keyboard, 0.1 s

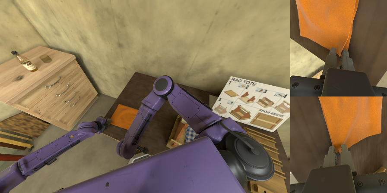R -46 687 176, 20 82 54, 31 -57 76, 14. L -267 687 260, 20 82 54, -31 58 -76, 14. Base. Head -17 55. Camera 712, 0 82 58, 100 0 0

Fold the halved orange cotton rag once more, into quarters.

R> a1 r6 s2 L> a1 r8 s3
